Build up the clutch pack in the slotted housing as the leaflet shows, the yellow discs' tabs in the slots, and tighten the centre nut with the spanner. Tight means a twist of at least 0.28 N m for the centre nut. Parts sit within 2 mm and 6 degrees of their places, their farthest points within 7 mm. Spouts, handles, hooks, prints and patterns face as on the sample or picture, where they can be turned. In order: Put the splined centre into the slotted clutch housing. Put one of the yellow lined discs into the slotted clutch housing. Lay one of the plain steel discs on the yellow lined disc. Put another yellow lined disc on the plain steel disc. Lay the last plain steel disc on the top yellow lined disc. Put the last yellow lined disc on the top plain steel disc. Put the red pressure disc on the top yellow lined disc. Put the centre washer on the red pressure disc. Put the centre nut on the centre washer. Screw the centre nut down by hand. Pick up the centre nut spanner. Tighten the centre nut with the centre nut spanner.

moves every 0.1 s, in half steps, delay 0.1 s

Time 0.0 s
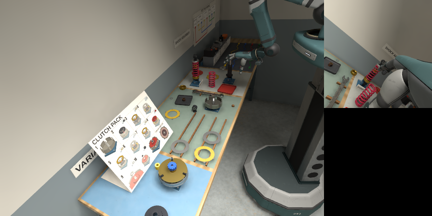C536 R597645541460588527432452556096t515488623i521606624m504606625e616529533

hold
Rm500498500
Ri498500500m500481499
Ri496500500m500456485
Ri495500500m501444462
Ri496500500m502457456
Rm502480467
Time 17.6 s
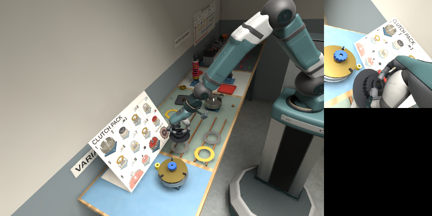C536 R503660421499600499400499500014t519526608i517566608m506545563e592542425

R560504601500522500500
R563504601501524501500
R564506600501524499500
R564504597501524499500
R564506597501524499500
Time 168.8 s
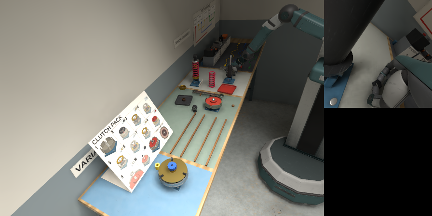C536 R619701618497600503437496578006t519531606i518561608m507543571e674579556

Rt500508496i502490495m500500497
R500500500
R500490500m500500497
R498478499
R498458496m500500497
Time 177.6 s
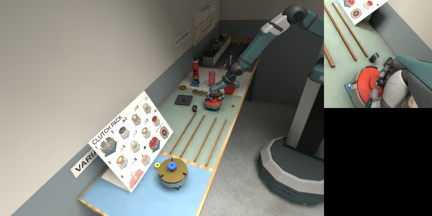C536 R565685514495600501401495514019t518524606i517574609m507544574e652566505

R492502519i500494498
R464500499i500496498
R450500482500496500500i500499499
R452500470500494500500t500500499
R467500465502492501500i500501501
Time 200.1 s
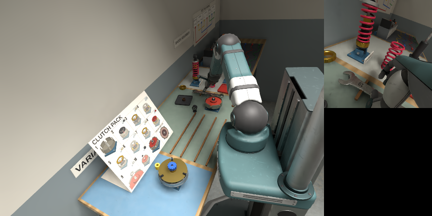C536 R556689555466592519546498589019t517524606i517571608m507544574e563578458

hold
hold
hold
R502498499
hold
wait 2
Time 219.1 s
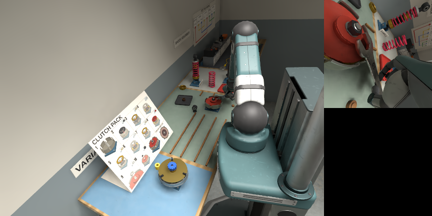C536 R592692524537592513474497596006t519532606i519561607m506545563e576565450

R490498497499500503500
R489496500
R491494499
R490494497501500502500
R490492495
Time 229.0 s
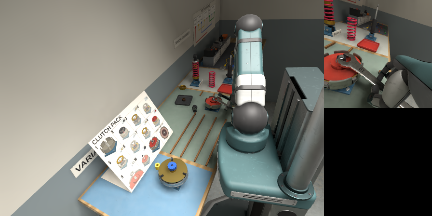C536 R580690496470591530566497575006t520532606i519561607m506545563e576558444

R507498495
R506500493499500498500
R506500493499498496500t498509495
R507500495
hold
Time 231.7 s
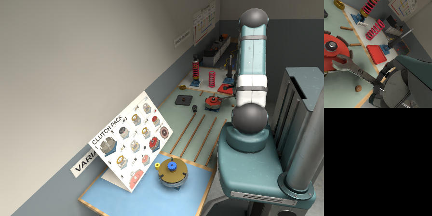C536 R595681511512599501512497599005t517533605i519561608m506545563e578552438

R501498536500470477500
R496498536502470476500
R494498534504470475500
R493500533505470475500t502507498i501488493
R495506532505472475500
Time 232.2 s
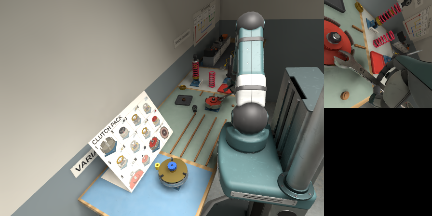C536 R595680520532594508483497599005t516533605i519561608m506545563e576555442

R497512531506476476500
R501526521504484483500t502507497i502489493
R506536511503492490500t502506497i502490494
R507540502t501508496
R502534499t501507496i502491495
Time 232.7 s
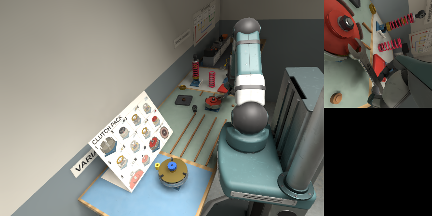C536 R596686526544588517468497595007t518531607i518561607m506545563e576561447

R497526499t500508496i502490494
R495520498t500509496i502489494
R489510493499500503500
R486502492
R491496493
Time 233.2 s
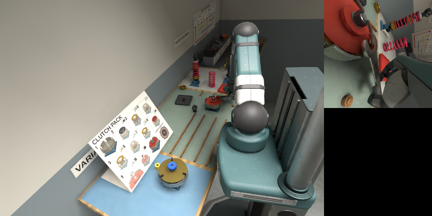C536 R594692525543589517468497595006t518531607i518561607m506545563e576566450

R497498497
hold
hold
hold
R497498497
R492498496501500502500
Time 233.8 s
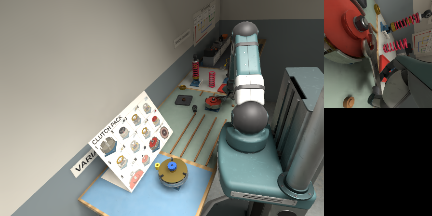C536 R593692525542589517468497595006t518531607i518561607m506545563e576565450

R490498497
R490498495498500501500
R490498495498500501500
R490498495
R492498495501500502500
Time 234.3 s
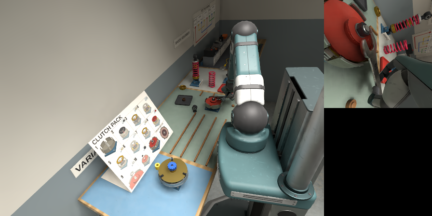C536 R591691524541590517467497595006t518531607i518561607m506545563e575565450

R492496495
R492494495
R490492495498500501500
R490492495
R490492495
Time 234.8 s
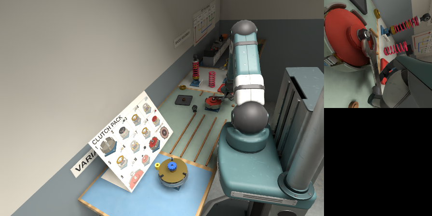C536 R589691523540590517468497595006t518531607i518561608m506545563e574563449

R492492495500500500500
R492492495501500502500
R492490495
R492490496
R495494498
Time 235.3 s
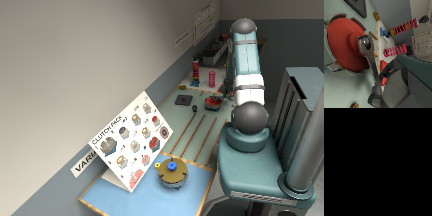C536 R587689522539591516468497595006t518531607i518561608m506545563e573562448

hold
hold
R499498498498500501500
R500498496498506505500
R500500496497510510500
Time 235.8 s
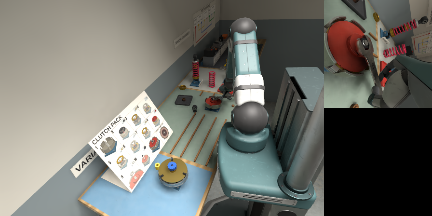C536 R586688521538591515468497595006t518531607i518561608m506545563e572561447

R502500493497512510500
R502500493497512510500
R501500491498512511500
R501500491498514511500
R500500489498514511500
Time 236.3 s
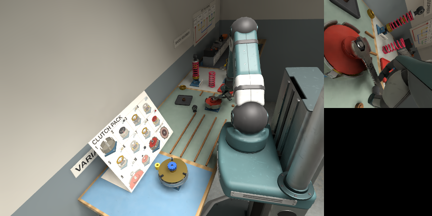C536 R586689520530595509479497598006t518532606i518561608m506545563e573560447

R502500489498514511500
R502500489498514511500
R500500489500512511500
R500500489499512509500
R500500489500512511500
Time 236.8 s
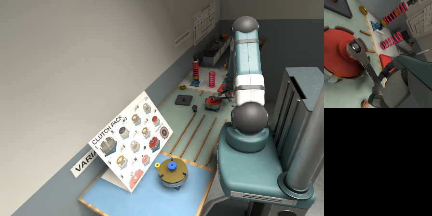C536 R587689518523597505490497599006t518532606i518561607m506545563e574560446

R500500489500514511500
R500500489500512511500
R500500489499512509500
R500500489501510508500
R498500488501510508500
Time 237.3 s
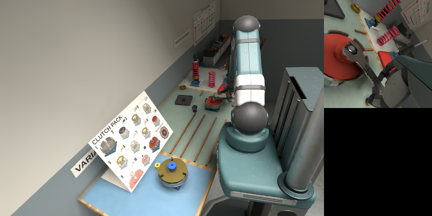C536 R586689515514599502502497600006t517532606i518561607m506545563e574559445

R498502488500510506500
R500502487500510506500
R500500487500510506500
R498500488501510508500
R498500488501510508500
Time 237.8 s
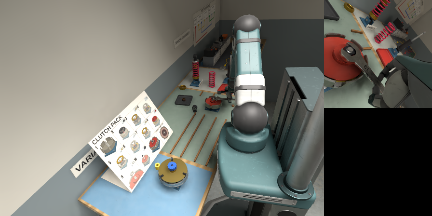C536 R586689513508600502511497599006t517532606i518561607m506545563e575558445

R498500488501510508500
R498500488502510506500
R500500487502510506500
R498500488501510508500
R498500488501510508500
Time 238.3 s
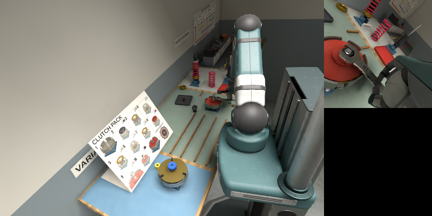C536 R586689511502600503519497598006t517532606i518561607m506545563e575558444

R498500488503510507500
R498500488503510507500
R497500486502510506500
R496502484502510506500
R496502482503510507500
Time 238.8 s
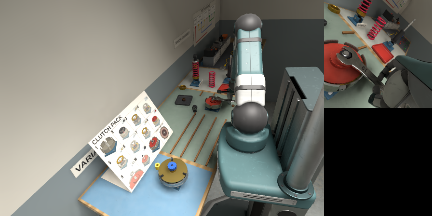C536 R585689510496600504528497596006t517533606i518562608m506545563e575557444

R500498500499496498500
R501498502498492494500t501505498i503486493
Rt501506497
hold
hold
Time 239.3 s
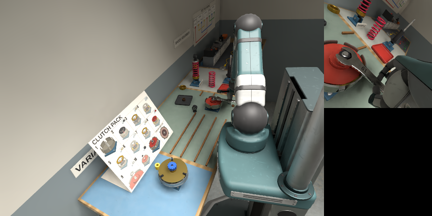C536 R585689510495600504528497596006t517532606i519561608m506545563e575557444

hold
R498500494
R497500493
R497500491
R498500488
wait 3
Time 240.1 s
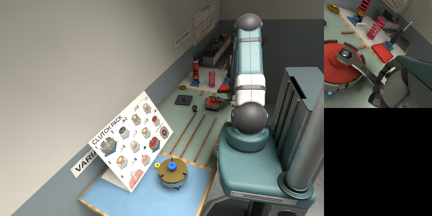C536 R585689510495600505529497596006t518533606i519562608m506545563e576557444

R497500493
R499500496
R500500500
R501498504
R505498502
R507498502499500498500
R511500500
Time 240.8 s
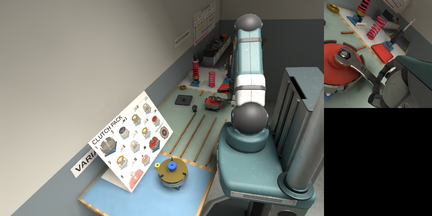C536 R586689510496600504528497596006t518532606i519561607m506545563e576557444

R511500500
R511500500501500497500
R513498501
R513498501
R511500502499500498500
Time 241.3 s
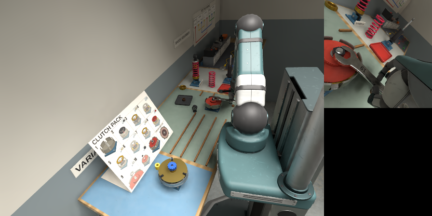C536 R589689510497600504528497596006t518532607i519561607m506545563e577558444

R509500501
R509498501
R508498499
hold
R502500499500500500500
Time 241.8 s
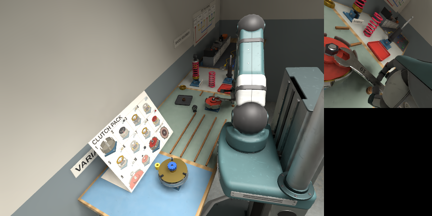C536 R592689511498600504529497596006t518532607i519561607m506545563e578558444

hold
hold
R498488505
R497476514
R494474530500498500500
R489478545501498502500
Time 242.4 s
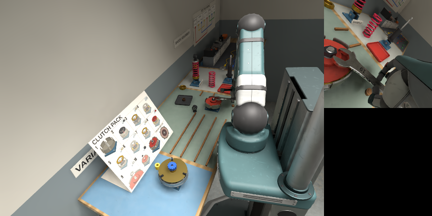C536 R591687512498600504528497596006t518532607i519561607m506545563e578557443

R484482561501498504500
R482480571504500505500t503508496
R479478574505502507500
R479478574505506509500
R476478573506508511500t508506498
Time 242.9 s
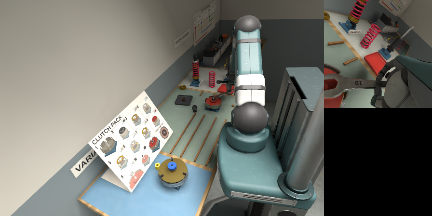C536 R587682528495600505528496596005t512533605i520561609m506545563e575559446

R473478572507510512500t506503500i500491494m500500501
R468476568508514516500t501500500i500495496m500500502
R460476564510516520500t499500500m500499503
R451478557510516522500t498502499m500499503
R443480549511518524500
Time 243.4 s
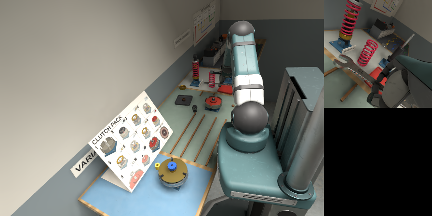C536 R578677546483598512538495592006t520532606i518560608m506545564e571565450

R436494530511516524500t499505498i501492496
R437508515510514522500
R452528503506508515500t500506497i502491495
R471542496503504507500
R485544495t499508497i502490494m500500499
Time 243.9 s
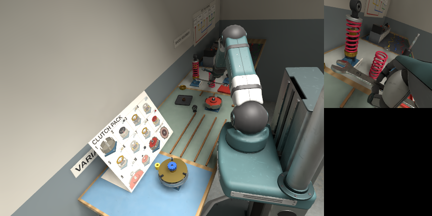C536 R563677554467592523550497586005t519532607i518560608m506544566e566569454

R492538496
R494530500500498500500
R493528503t499509496i502488493m500501499
R489532506
R488540507500498500500t500510495i503487492m500501498
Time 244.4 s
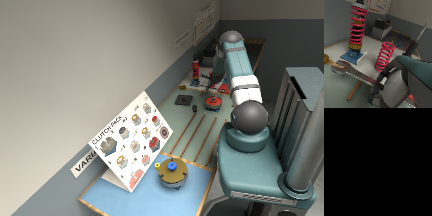C536 R560687554466591523550497587005t519532607i518560608m506544565e565575457

R488544507
R489546506
R494538502
R497530499
R499516498502500499500
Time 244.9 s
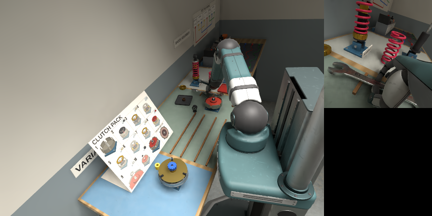C536 R558698555465591522549497587005t519532606i520560609m506545563e564584461

R499508498500500500500t500507497i500489494
Rt500503499i500496498
Rt500499500i500501500
Rt500497500i500503500
Rt500494500i500505500
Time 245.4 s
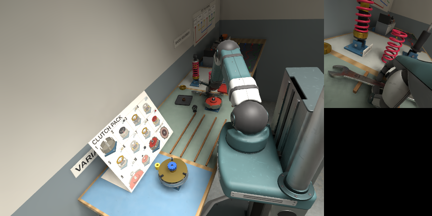C536 R558699555465591523549497587006t519532606i520561608m506545563e564585461

Rt499492500i499509500m500499505
Rt498492500i497507500m500498507
Rt499498500i498503500m500498508
Rt499501500i498500500m500500506
Rt500503500
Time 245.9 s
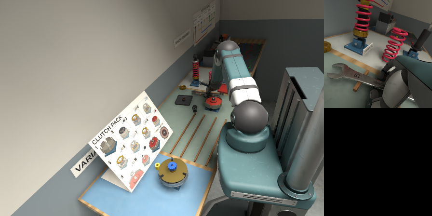C536 R558700555465591522549497587019t517522606i518570608m506543570e564586462

R500500500m500501502
hold
Rm500500501
hold
hold
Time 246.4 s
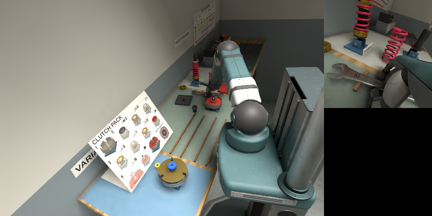C536 R558700555465591522549497587016t517525606i517569608m506544574e564586462

R498500501
hold
hold
hold
hold
R500492500
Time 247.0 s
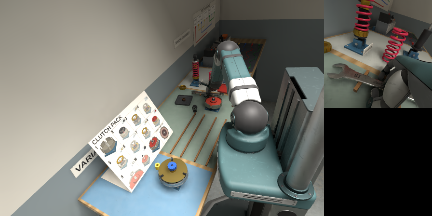C536 R557700555465591522549497587016t517526606i517569608m506544574e563586462

R500482500
R499468498
R499458496
R498446484499496496500
R499440468495492491500
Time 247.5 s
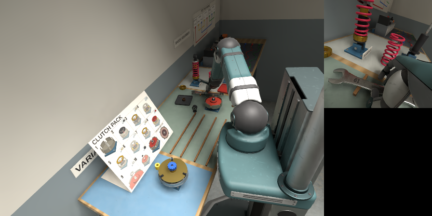C536 R557694555465591523549497587016t517526606i517569608m506544574e563581460

R500436455491486488500
R499438451490484485500
R499444451488482485500
R498452456489484487500
R498462465493490492500
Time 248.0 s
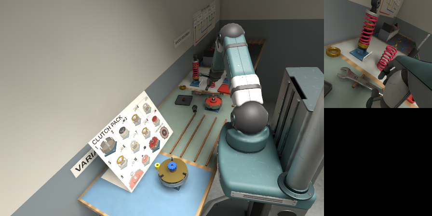C536 R558679544473595513538498593016t517526606i517569608m506544574e563564451

R498472473496494495500
R499486485
hold
hold
hold
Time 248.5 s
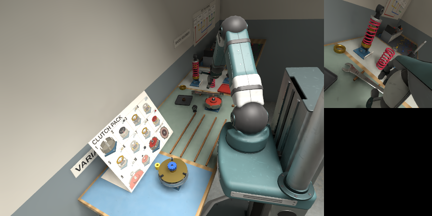C536 R558673538477597508533500595016t517526606i517569608m506544574e563558446

hold
hold
hold
hold
hold
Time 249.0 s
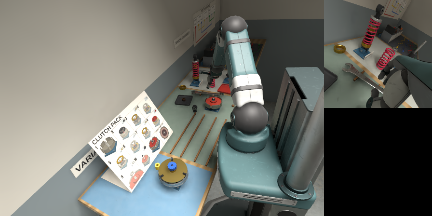C536 R558673538477597508533500594016t517526606i517569608m506544574e563558446

hold
hold
hold
hold
hold
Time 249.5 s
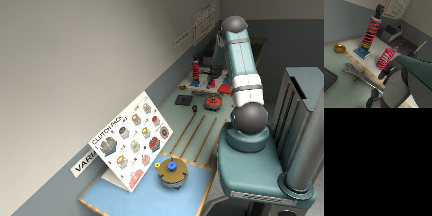C536 R558673538477597508533500594016t517526606i517569608m506544574e563558446

done
